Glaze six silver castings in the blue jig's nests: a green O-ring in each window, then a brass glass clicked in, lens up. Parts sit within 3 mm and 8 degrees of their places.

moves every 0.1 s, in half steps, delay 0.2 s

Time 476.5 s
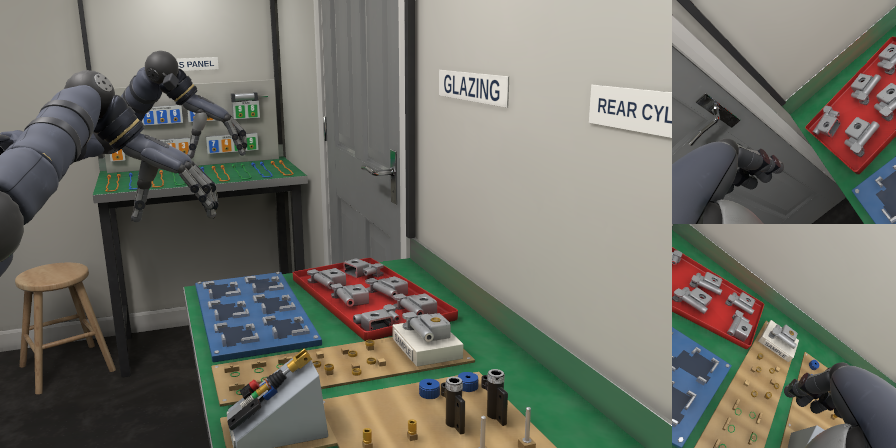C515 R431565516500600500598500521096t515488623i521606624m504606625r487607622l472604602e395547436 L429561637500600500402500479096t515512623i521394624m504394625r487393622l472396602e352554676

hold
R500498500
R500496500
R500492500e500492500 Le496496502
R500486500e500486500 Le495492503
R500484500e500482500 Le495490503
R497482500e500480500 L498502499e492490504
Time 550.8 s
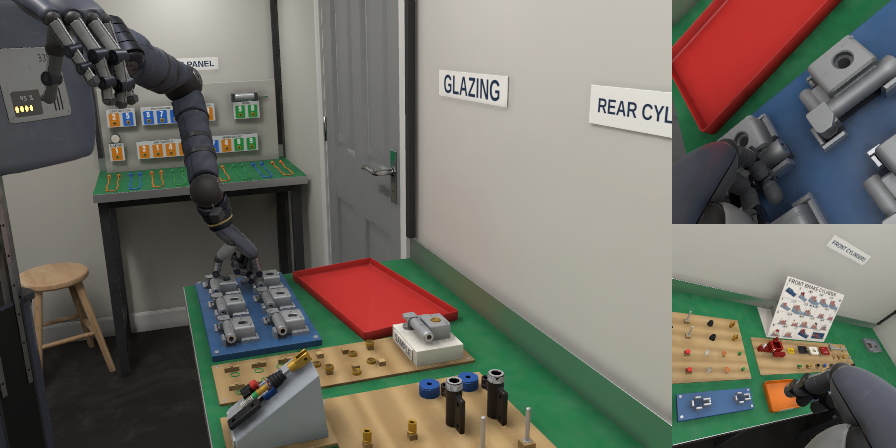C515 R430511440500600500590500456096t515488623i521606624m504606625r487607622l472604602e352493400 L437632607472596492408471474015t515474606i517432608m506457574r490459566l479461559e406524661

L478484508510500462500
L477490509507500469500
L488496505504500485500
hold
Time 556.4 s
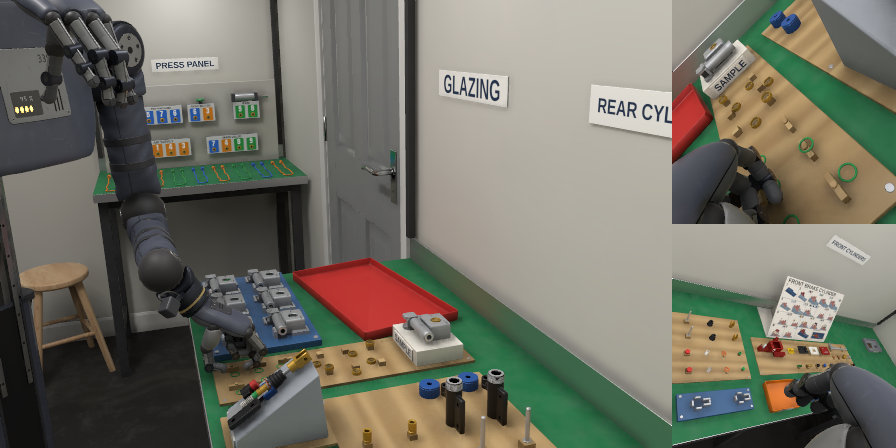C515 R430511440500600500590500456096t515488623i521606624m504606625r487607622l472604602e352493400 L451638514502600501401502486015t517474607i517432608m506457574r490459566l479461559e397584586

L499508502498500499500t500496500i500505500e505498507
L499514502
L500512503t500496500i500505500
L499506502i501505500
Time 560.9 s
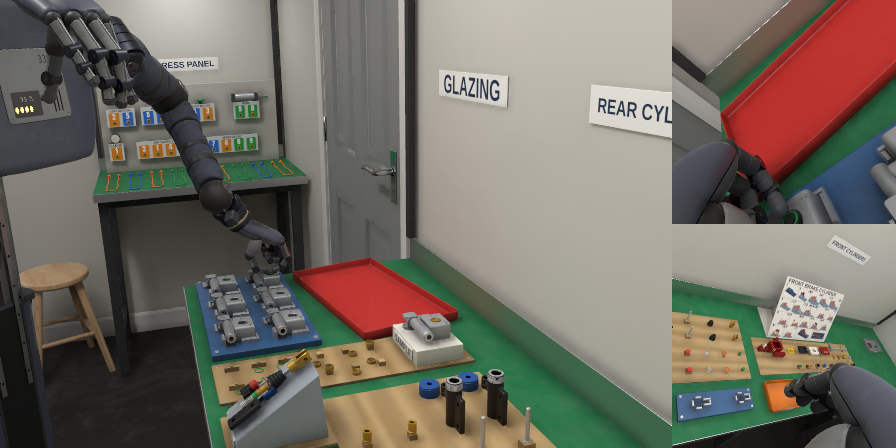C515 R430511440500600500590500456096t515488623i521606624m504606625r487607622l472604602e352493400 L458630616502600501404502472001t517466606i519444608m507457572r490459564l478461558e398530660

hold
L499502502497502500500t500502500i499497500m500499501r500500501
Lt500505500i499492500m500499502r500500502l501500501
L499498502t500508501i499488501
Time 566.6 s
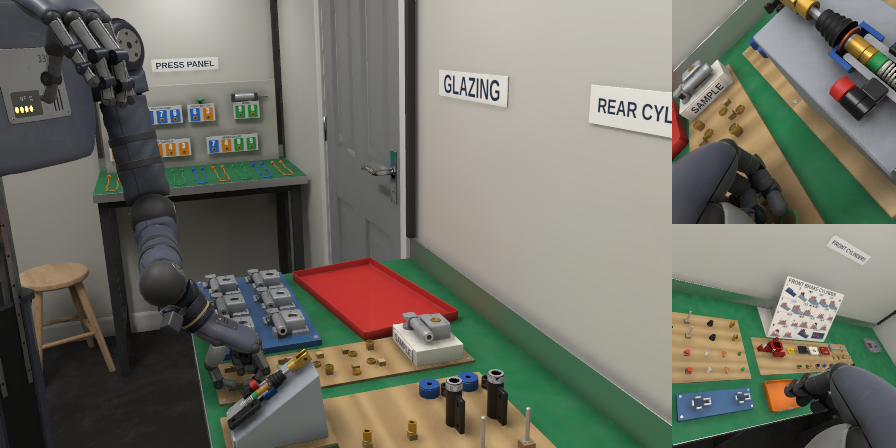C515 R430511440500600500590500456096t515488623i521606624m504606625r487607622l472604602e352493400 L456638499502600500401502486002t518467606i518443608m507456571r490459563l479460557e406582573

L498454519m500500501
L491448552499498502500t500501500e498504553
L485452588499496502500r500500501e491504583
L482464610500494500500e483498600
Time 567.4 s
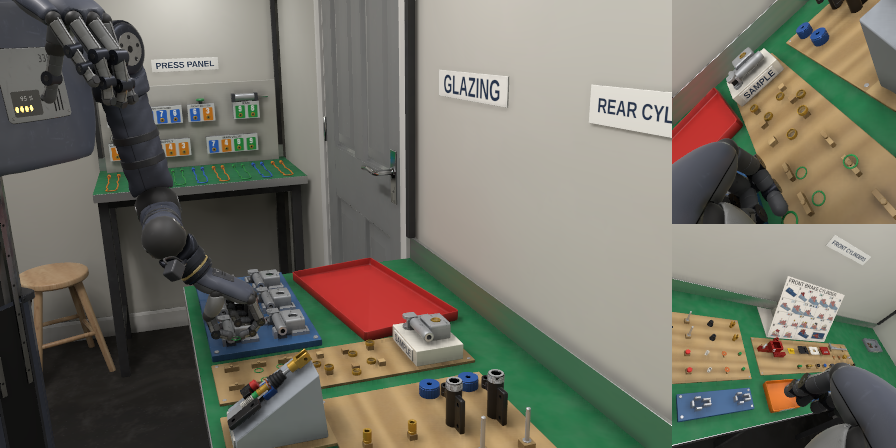C515 R430511440500600500590500456096t515488623i521606624m504606625r487607622l472604602e352493400 L452625523502600499402502482003t518468606i519443608m507456572r490459564l478460558e402582597

L481502621500492500500e474452613
L481506621502494501500e478440609
L480508618502494501500e479430604
L481512606e486430589
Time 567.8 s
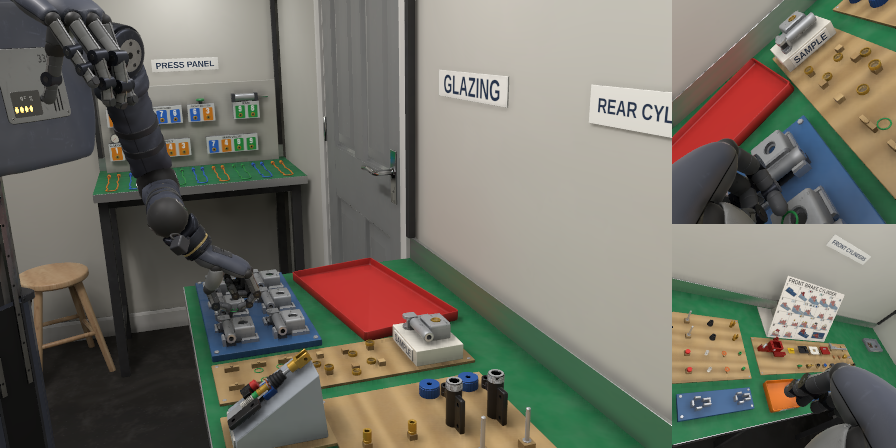C515 R430511440500600500590500456096t515488623i521606624m504606625r487607622l472604602e352493400 L447623550502600500403502477003t518467607i518443608m507456572r490459564l478461558e397574622

L485516588500496500500e491436570
L490518559e494458542
L493520533e495480519
L497514516e498492506
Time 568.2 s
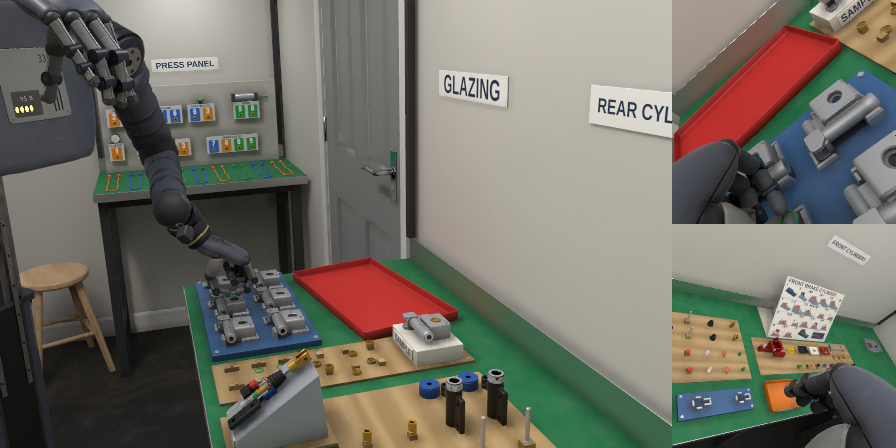C515 R430511440500600500590500456096t515488623i521606624m504606625r487607622l472604602e352493400 L443626574501600500403501474002t518467607i518443608m507456572r490459564l478461558e393558642

hold
hold
hold
L500502503501498498500
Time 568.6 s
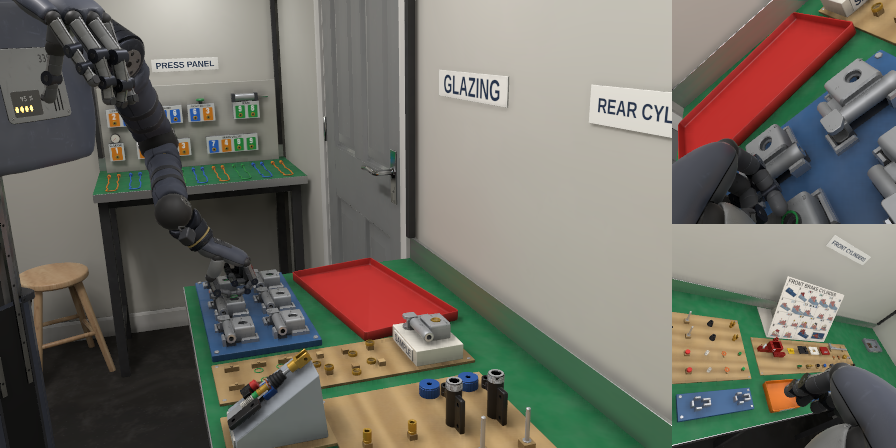C515 R430511440500600500590500456096t515488623i521606624m504606625r487607622l472604602e352493400 L442629578501600500404501474003t518467607i518443608m507456572r490459564l478461558e393555645

L502506504
L500506503
L500504500
L500504500
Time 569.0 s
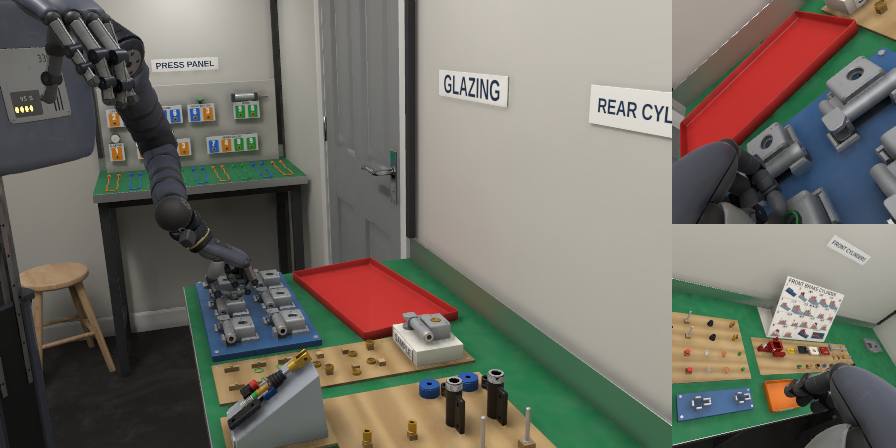C515 R430511440500600500590500456096t515488623i521606624m504606625r487607622l472604602e352493400 L443629579502600501404502473003t518467607i518443608m507456572r490459564l478461558e392556645

hold
hold
L500500503
L500500503503500500500
Lt500501500i500499500
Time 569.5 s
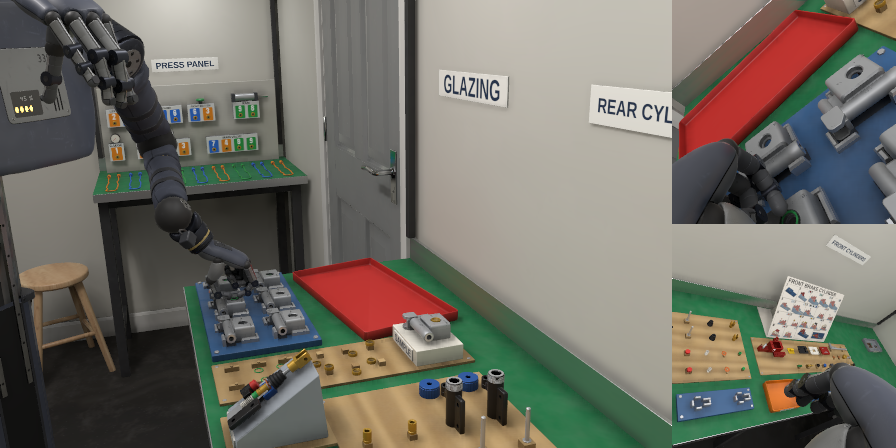C515 R430511440500600500590500456096t515488623i521606624m504606625r487607622l472604602e352493400 L443630579502600500404502473003t518467607i518443608m507456572r490459564l478461558e392556645

L500500500500500500500t500503500i500498500
L500494500t500504501i499496500
L499488502t500505501i499495500
Lt500508501i499491500m500500501r500500501
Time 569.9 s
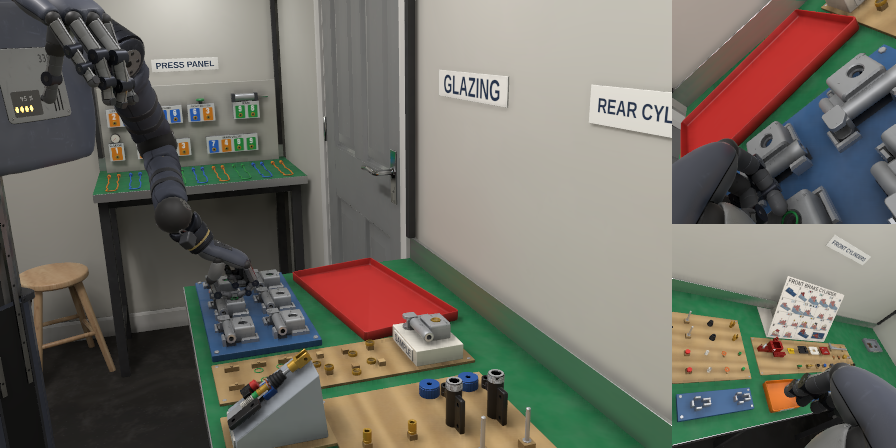C515 R430511440500600500590500456096t515488623i521606624m504606625r487607622l472604602e352493400 L443630579502600501404502473004t518468607i519442608m507456572r490459564l478461558e392556645

Lt499507500l500500501
Lt499501499m500500502
Lt500498499
L501496496
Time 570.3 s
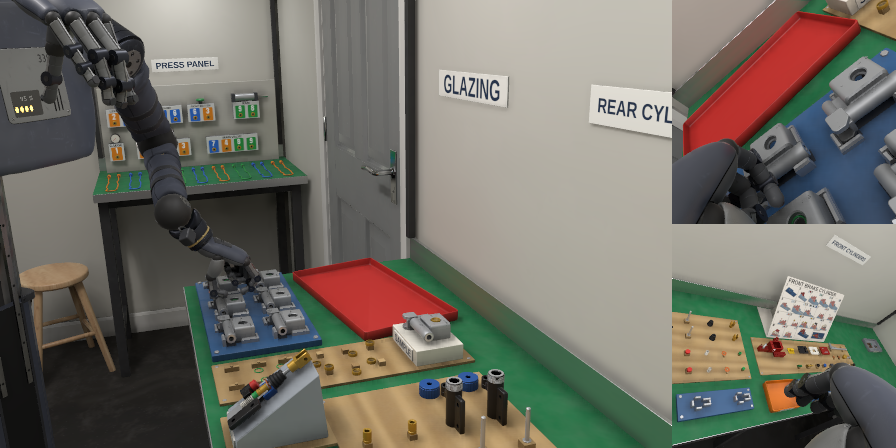C515 R430511440500600500590500456096t515488623i521606624m504606625r487607622l472604602e352493400 L442628580502600501404502473017t517476608i517434608m507456573r491460565l478461559e392555645

L503484487r500500501l501500500
L508474471
L520474438500504500500
L529480408500506500500e524566429
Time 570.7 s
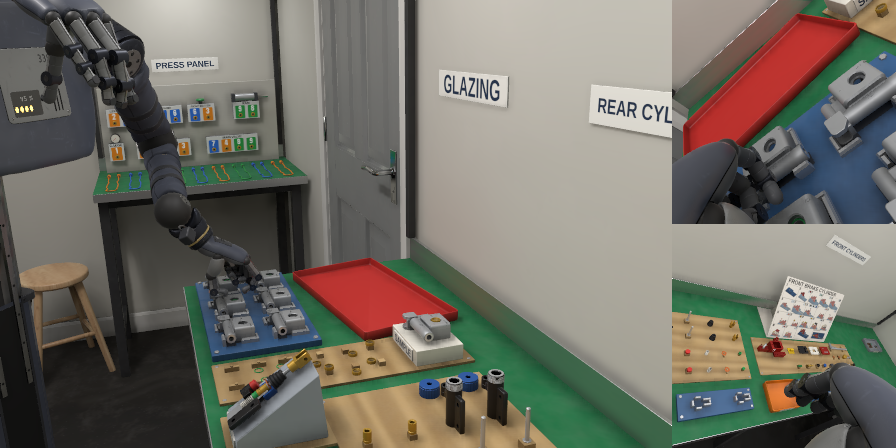C515 R430511440500600500590500456096t515488623i521606624m504606625r487607622l472604602e352493400 L443627578502600501404502473016t517475607i517432608m507456574r491460566l478461559e392556645

L534488389500506500500e532574407
L536494380500508500500e532570395
L536500380500508500500e534560389
L535508381500506500500e534546389
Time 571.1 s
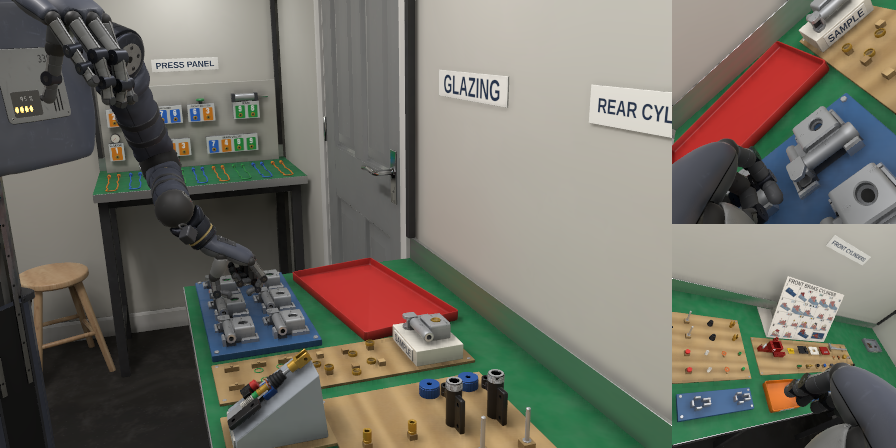C515 R430511440500600500590500456096t515488623i521606624m504606625r487607622l472604602e352493400 L447623563502600501403502476016t517475607i517432608m507456574r491460566l479461559e397569630

L534520383498506499500e533534390
L533530387497508500500
L529544408497506500500
L520554431498504499500
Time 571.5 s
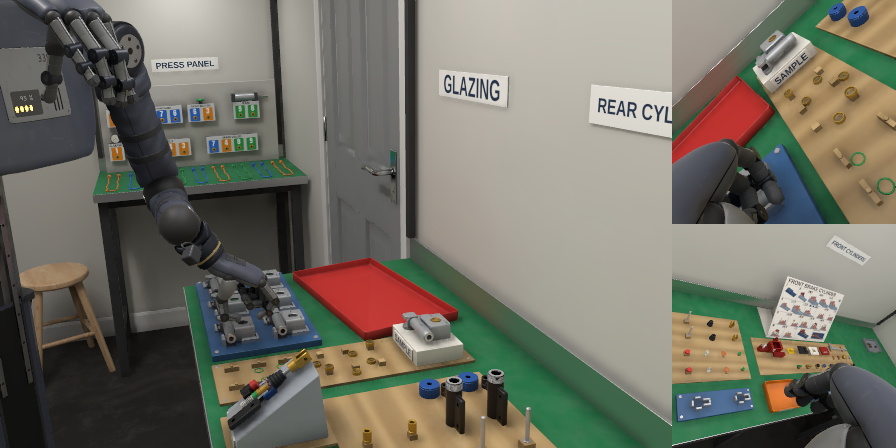C515 R430511440500600500590500456096t515488623i521606624m504606625r487607622l472604602e352493400 L456625533502600501402502481016t517475607i517432608m507456574r491460566l479461559e405580605

L512550463498504499500
L503538490
L499522502
hold
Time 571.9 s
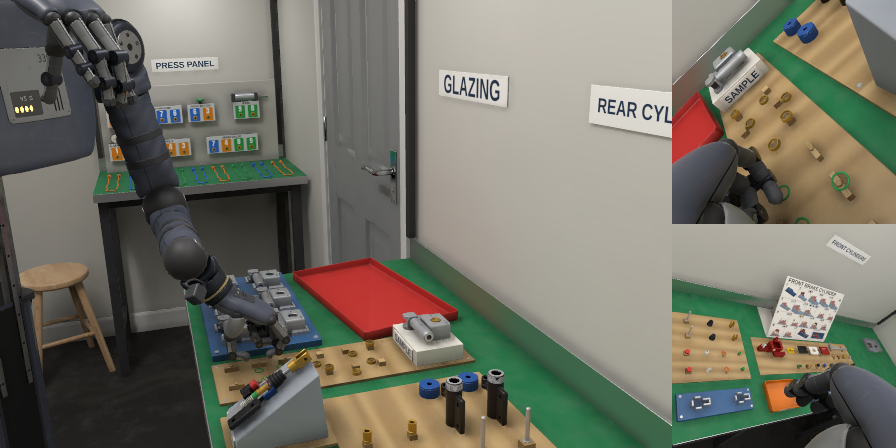C515 R430511440500600500590500456096t515488623i521606624m504606625r487607622l472604602e352493400 L461635517502600501401502485016t517475607i517432608m507456574r491460566l479461559e408582590

hold
hold
L499508502502500501500t500496500i500504500
L499514502t500495500i500505500
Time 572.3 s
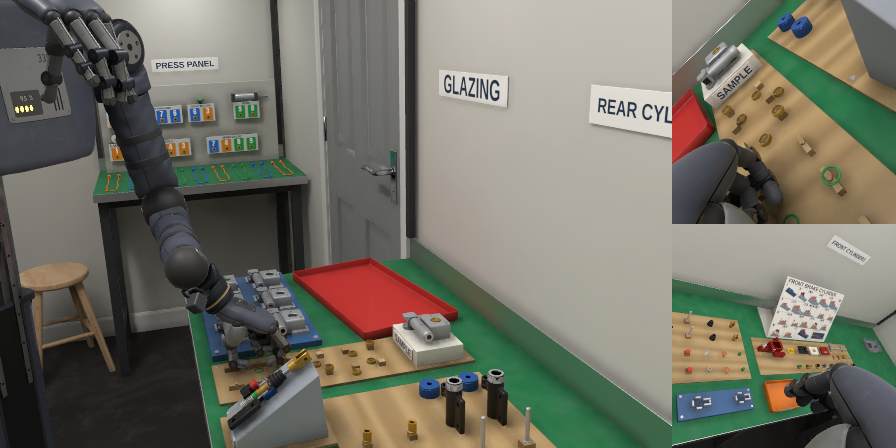C515 R430511440500600500590500456096t515488623i521606624m504606625r487607622l472604602e352493400 L461638517502600500401502486016t517475607i517432608m507456574r491460566l479461559e408582590

L499514502i501505500
L500510503i501505500m499500500
Lt499498500i501505500
Li500505500
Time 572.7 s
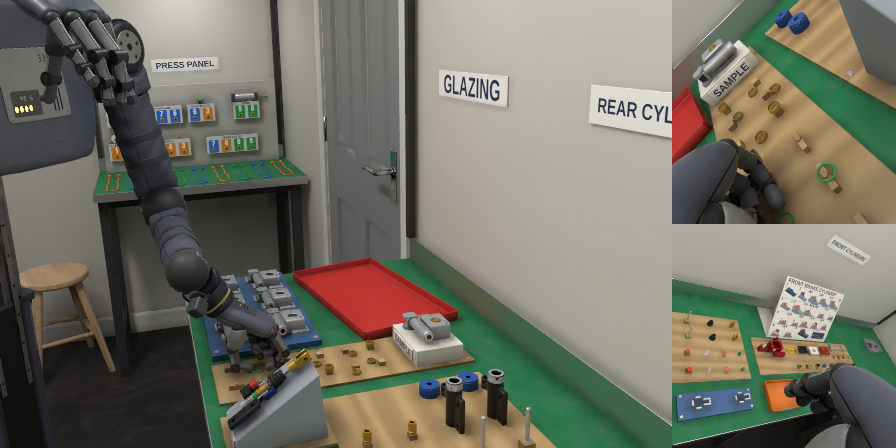C515 R430511440500600500590500456096t515488623i521606624m504606625r487607622l472604602e352493400 L461640517502600501401502486010t518471607i518436608m507456574r491460566l479461559e407582589

Lt499497500i500505500
Lt499496500i500505500
Lt499500500i500501500
Lt499500499i500500499m500500498r500500498l500500499
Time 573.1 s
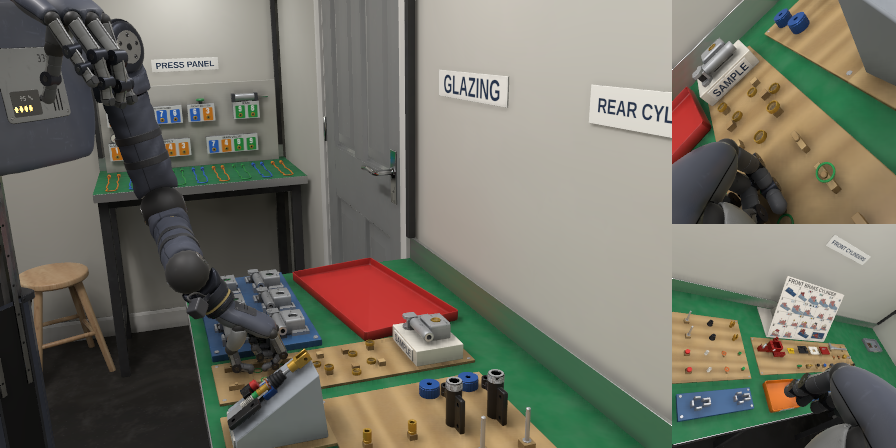C515 R430511440500600500590500456096t515488623i521606624m504606625r487607622l472604602e352493400 L461640517502600500401502485005t518469606i518442608m506456574r491460566l479461559e408582589

Lt499499499i500501499l500500498
Lm500500497r499500497
Ll500499498
L497498503
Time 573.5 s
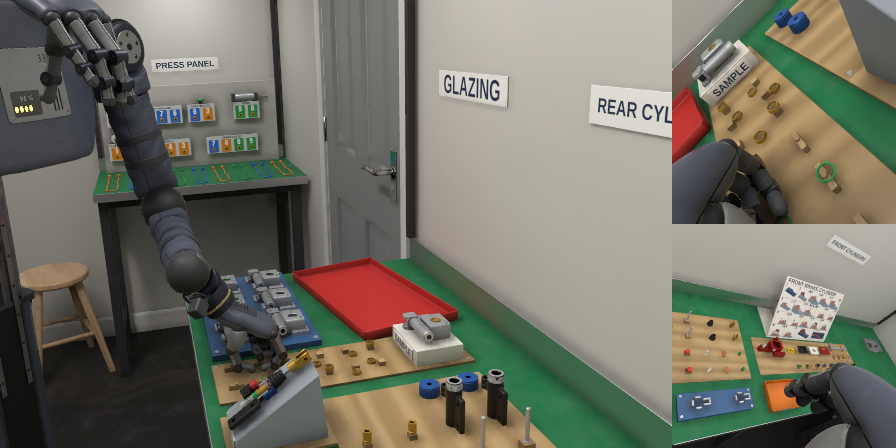C515 R430511440500600500590500456096t515488623i521606624m504606625r487607622l472604602e352493400 L461640517502600500401502485003t518467606i519443607m506456573r491460565l479461558e408582589

L497492503i500501500
L500488503
L502490501l500500501
L500494500m500500501
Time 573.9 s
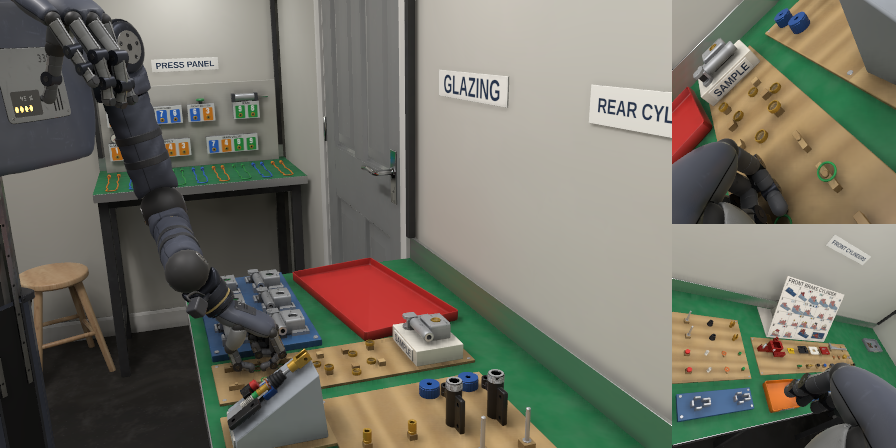C515 R430511440500600500590500456096t515488623i521606624m504606625r487607622l472604602e352493400 L461639517502600501401502485002t518467606i519443607m506456571r490460563l478460557e407582589

Lr500500501
hold
hold
L501476506e507498511
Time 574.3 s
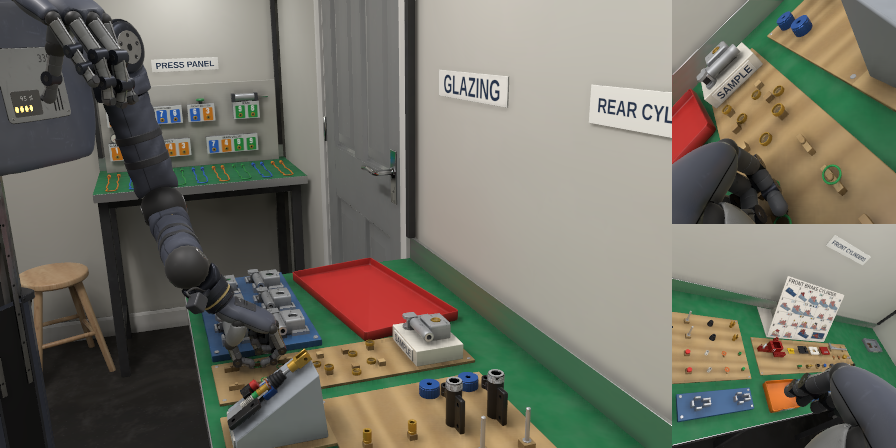C515 R430511440500600500590500456096t515488623i521606624m504606625r487607622l472604602e352493400 L461638517502600501401502486002t518467606i519443608m506456572r490460563l478460557e407582589

L500454518500498500500m500500501l501501501e508496522
L502446554500496500500e502492551
L506450590500496500500i500501500e497486580
L508462613500494500500e493478600
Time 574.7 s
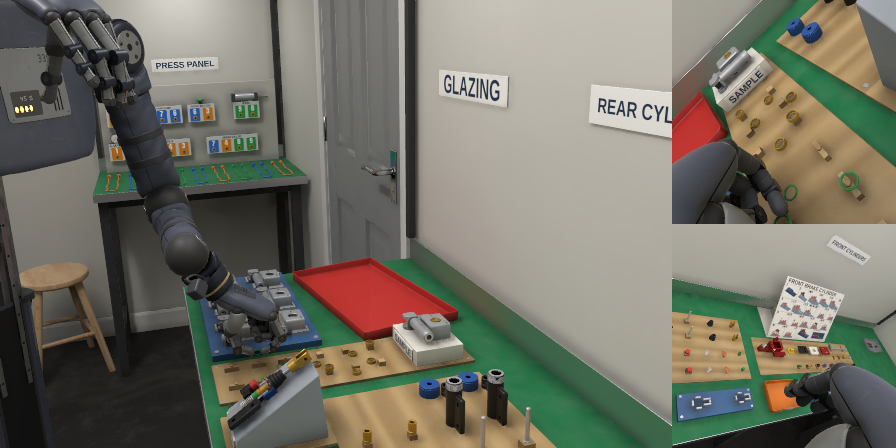C515 R430511440500600500590500456096t515488623i521606624m504606625r487607622l472604602e352493400 L461631520502600500401502485002t518467606i519443608m506456572r490460564l479461558e408582592

L509476621500494500500e489470605
L509486624500492500500e486460608
L509494624500492500500e486448605
L508502623500494500500e486440602
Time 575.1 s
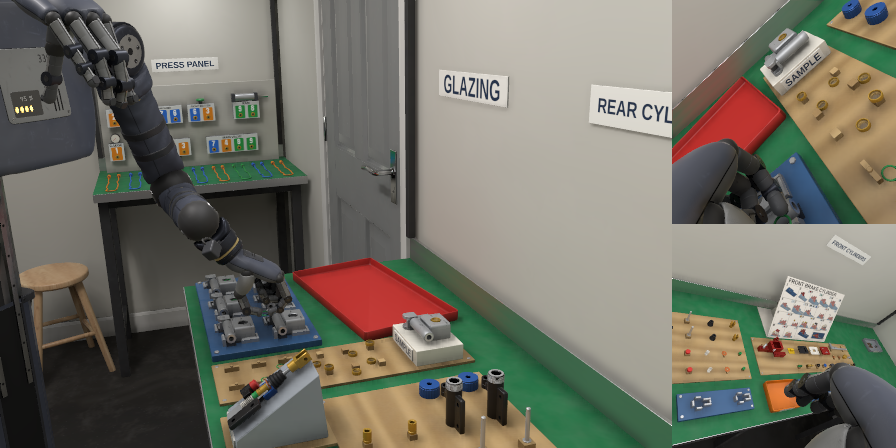C515 R430511440500600500590500456096t515488623i521606624m504606625r487607622l472604602e352493400 L463624542502600500402502481002t517467606i518443608m506456572r490460564l479461558e407577613

L508506620500494500500e487434595
L508512610500494500500e489434579
L506516593501494498500e490442559
L505520563e492464535
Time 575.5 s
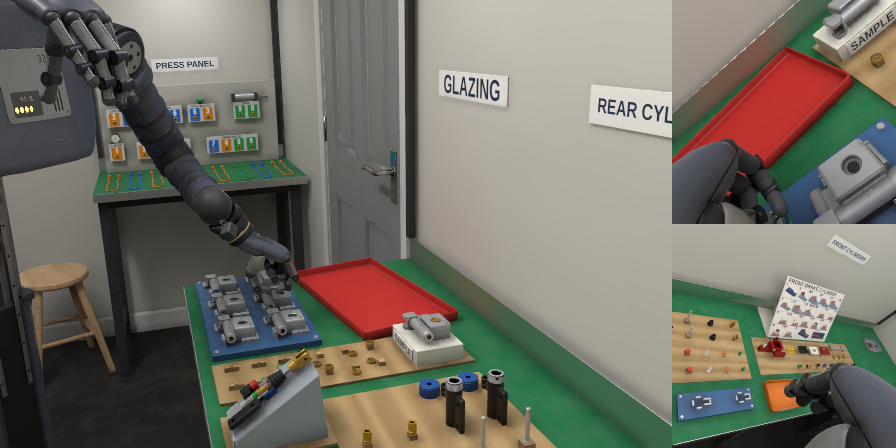C515 R430511440500600500590500456096t515488623i521606624m504606625r487607622l472604602e352493400 L465624573502600500403502475002t517467606i518443608m506456572r490460564l479461558e404564636

L503520534500498500500
L501514514
hold
hold
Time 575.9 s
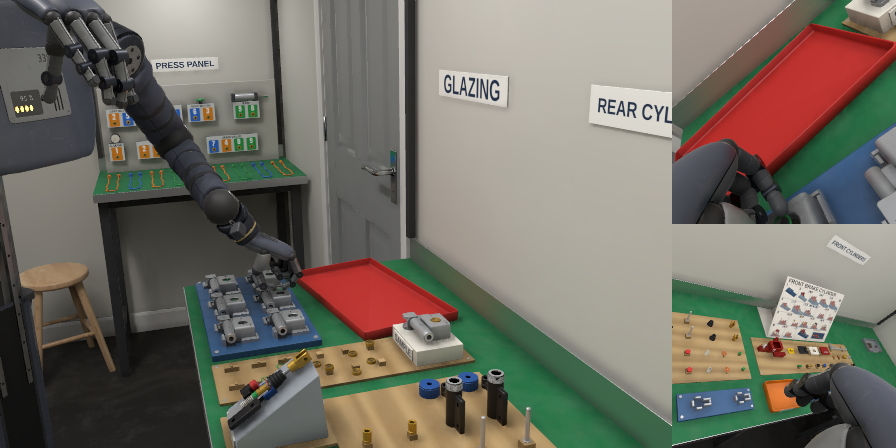C515 R430511440500600500590500456096t515488623i521606624m504606625r487607622l472604602e352493400 L466628584502600500404502473002t517467606i518443608m506456572r490460564l479461558e402555644

hold
L503502497
L505506494502500501500
L504508495
hold
